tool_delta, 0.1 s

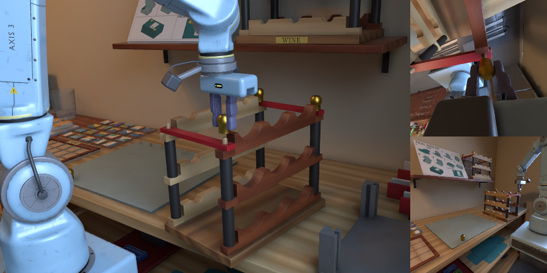R 15 197 716, 0 100 -1, 68 -1 -73, 25. Camera 492, -2 30 95, 100 6 0

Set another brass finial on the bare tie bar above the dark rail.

R500500501500500500475
